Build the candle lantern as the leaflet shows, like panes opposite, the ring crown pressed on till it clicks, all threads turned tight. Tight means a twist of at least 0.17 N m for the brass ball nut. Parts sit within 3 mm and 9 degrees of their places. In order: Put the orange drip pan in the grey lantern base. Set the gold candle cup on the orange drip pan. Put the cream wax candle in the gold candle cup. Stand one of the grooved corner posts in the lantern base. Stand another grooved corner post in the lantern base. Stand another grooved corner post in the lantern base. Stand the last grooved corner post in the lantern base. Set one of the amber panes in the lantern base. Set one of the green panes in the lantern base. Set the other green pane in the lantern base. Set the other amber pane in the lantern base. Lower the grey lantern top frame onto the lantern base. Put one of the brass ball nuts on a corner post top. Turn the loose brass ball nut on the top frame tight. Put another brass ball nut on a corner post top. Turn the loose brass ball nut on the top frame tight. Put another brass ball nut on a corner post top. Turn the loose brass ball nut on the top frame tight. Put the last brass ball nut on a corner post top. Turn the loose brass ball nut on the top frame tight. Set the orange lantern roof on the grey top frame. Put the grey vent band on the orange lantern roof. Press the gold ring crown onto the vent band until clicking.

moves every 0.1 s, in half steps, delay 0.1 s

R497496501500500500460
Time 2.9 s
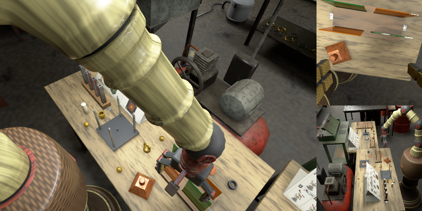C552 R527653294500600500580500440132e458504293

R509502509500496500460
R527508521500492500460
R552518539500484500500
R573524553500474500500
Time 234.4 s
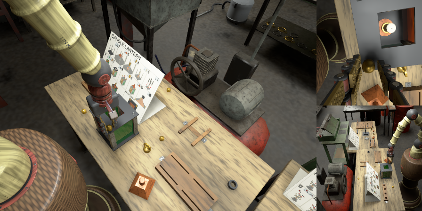C552 R461664351499600499567501574031e427502319

R499496497501384498500
R501496498501384498500
R499498497500386500500
R499498497500394500483
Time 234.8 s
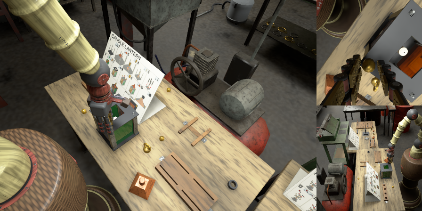C552 R461664350501600499493501600031e427501319

R499498497502428501500
R501496498502474501500
R499498497500536500500
R499498497500586500500
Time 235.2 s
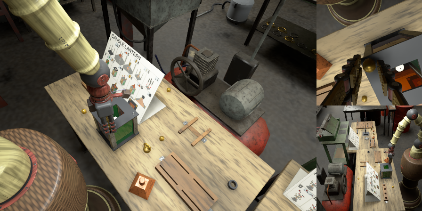C552 R461664351500600499471501596024e427501319

R499498497500612500500
R498498499500620500500
R498498499498618499500
R498498499498618499500
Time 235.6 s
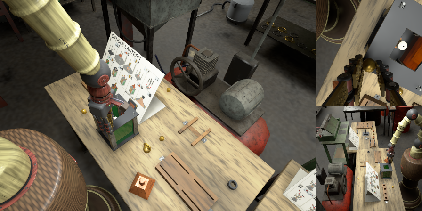C552 R461664350500600499549500587023e427501319

R497498501500618500500
R499498502500618500500
R499498502500618500500
R499498502500618500500
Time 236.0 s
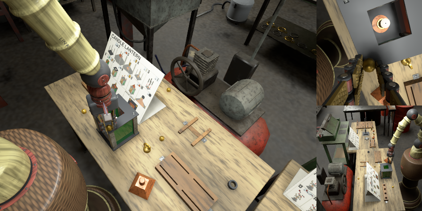C552 R461664350500600499597500523023e427502319

R501498503502618501500
R501498503502618501500
R501498503501620498500
R501498503501620498500
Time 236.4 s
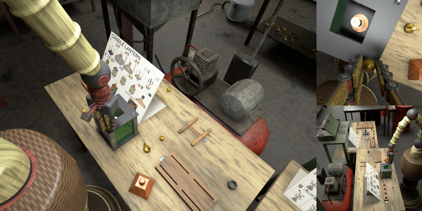C552 R460664350499600500583500444023e427502319

R503498504501618498500
R504498502503618499500
R504498502503618499500
R504498502501618498500
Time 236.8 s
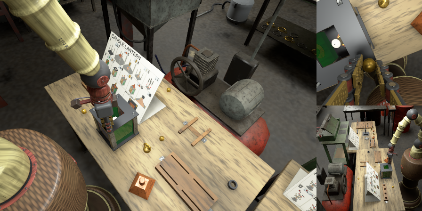C552 R460665350499600500515500401023e428501319

R504498502501618498500
R504498500501616498500
R503496499503602499500
R502496501501586498500
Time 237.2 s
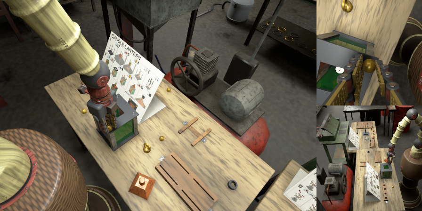C552 R460665350500600501441501419023e428501319

R502496501501566498500
R502496501501548498500
R502496501501534498500
R503496499501522498500
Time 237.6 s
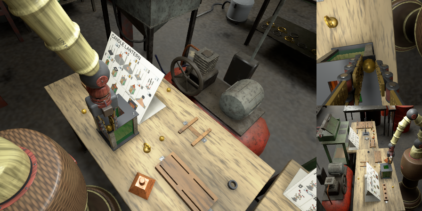C552 R460665350500600500416500445023e427501319

R503496499
hold
hold
R503496499500536500500
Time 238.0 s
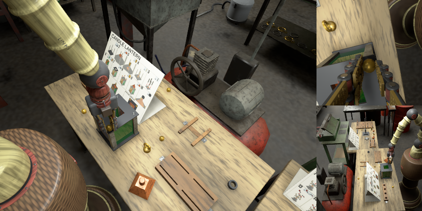C552 R460665350500600500414500449023e427501319

R503496499500574500500
R503496499501596498500
R502496501501596498500
R503496499501588498500
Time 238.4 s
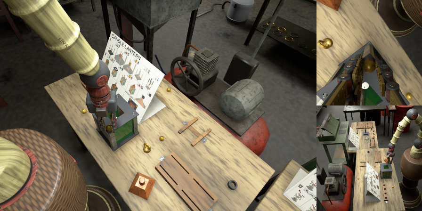C552 R460665350500600500400500504023e427501319

R503496499501574498500
R503496499500558500500
R503496499500544500500
R503498499500530500500
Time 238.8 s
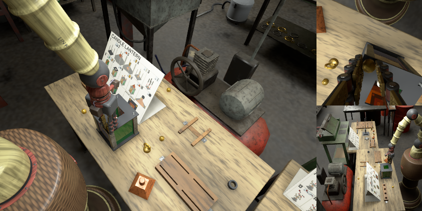C552 R460665350500600500410500544023e428501319

R503498499501520498500
hold
hold
hold
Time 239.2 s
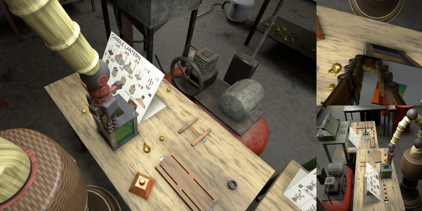C552 R460665350500600500415500552023e428501319

R503498499501500498512
hold
hold
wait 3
R497496496
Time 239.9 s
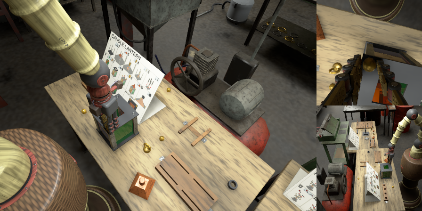C552 R461665351501600500415501552035e427501319

R497496496500500500500
hold
hold
R501474498
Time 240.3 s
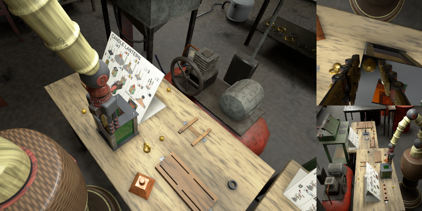C552 R461665351501600500415501552035e427501319

R505450498500496500505
R528440504500474500500
R552450510500448500500
R569472515500426500500
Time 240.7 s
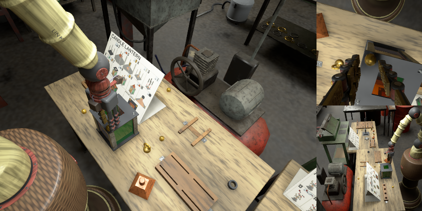C552 R464656351501600500409501542035e424497314

R573494517500416500500
R565508515497410501500
R559508513500410500500
R552510510501410498500
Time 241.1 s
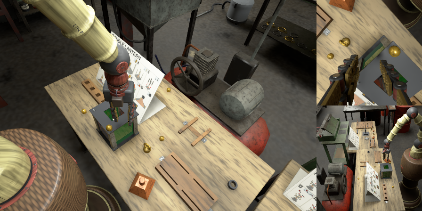C552 R478655355500600500401500485040e432500318

R551512507501410498500
R550516509501410498500
R551522511500412500500
R551532511500412500500
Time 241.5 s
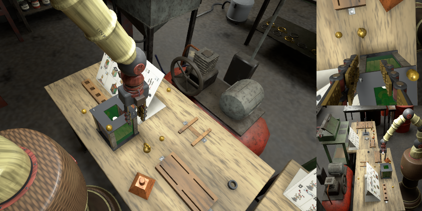C552 R488658357500600500429500430040e440505322

R553540511501410498500
R553552511501410498500
R553564511501410498500
R553578511500414500500
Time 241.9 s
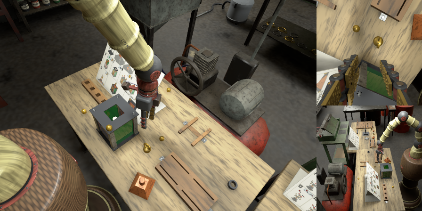C552 R500668360500600500484500401040e452514327

R555588512501418498500
R555590512501428498500
R551586511501438498500
R541568508501456498500
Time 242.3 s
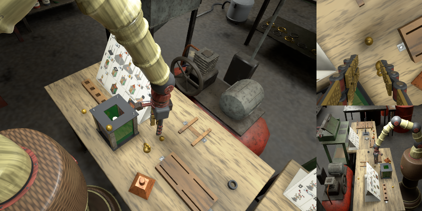C552 R511686362499600500537500407040e466529334

R528550506501472498500
R514522503501486498500
hold
hold
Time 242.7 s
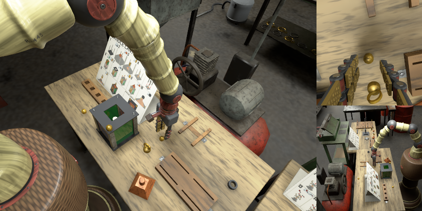C552 R517696364499600500554500416040e471536335

hold
R498498499
hold
hold
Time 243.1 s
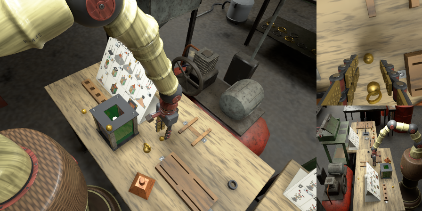C552 R517695364500600500554500416040e471536335

R496496500
hold
hold
hold
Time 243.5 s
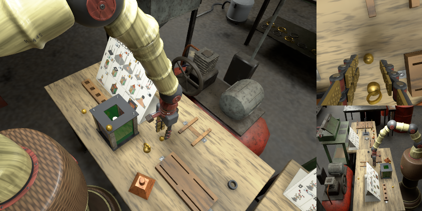C552 R517695364500600500553500415040e471536335

R496514500500492500500
R494530499500486500500
R492546498500486500500
R496546498501492498500
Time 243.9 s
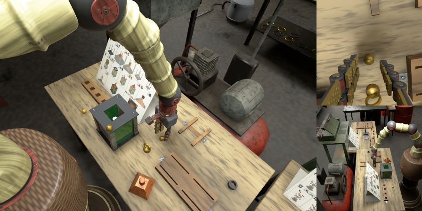C552 R516701364499600500559500419040e473540337

R496538498501496498500
R498524499
R498510499
hold
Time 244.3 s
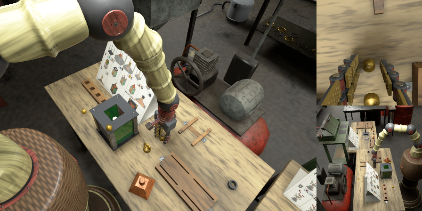C552 R516708363500600500561500421040e475545338

hold
R498496499500500500479
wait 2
R497498501
hold
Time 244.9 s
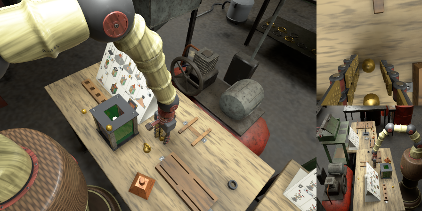C552 R516708363500600500561500421040e475545338

hold
R498496499
hold
hold
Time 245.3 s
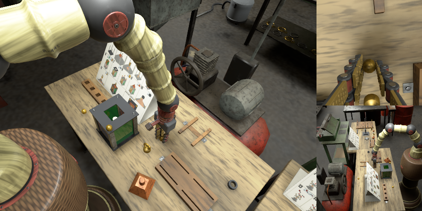C552 R516708363500600500561500421023e475545338

hold
R498496499500500500494
hold
hold
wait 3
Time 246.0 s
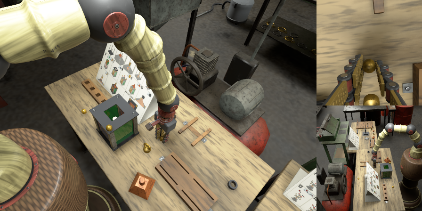C552 R516708363500600500561500421023e475545338

hold
hold
hold
R496494500
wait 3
R496474500500498500500
R493448501500494500500
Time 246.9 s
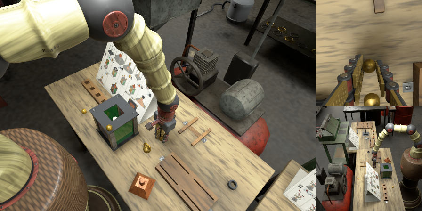C552 R516708363500600500561500421023e474544338

R485416503500480500500
R471398503500464500500
R464386508500444500500
R459386508499428502500
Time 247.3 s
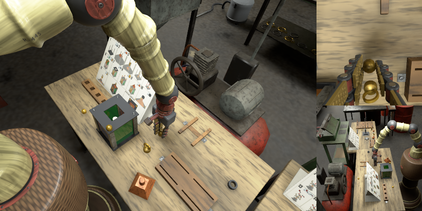C552 R512691364501600500574500433023e465529334

R460392510499416502500
R461398509499410502500
R461406509499406502500
R462416507499406502500
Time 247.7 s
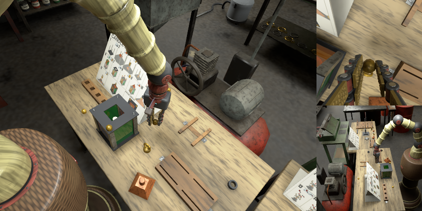C552 R504670366501600500599499485023e452514330

R464438508499406502500
R464458508499406502500
R464472508499408502500
R465480506500408500500
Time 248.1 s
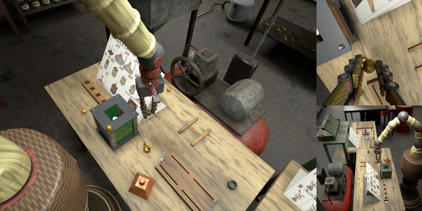C552 R497659368500600499587500548023e444508327

R462486507502408501500
R459490505501408503500
R455492508499410502500
R455498508500414500500
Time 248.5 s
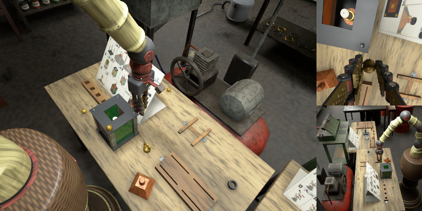C552 R489656369500600499541501591023e439505327

R463514505500438500500
R476528503501464503500
R488524501501486503500
hold
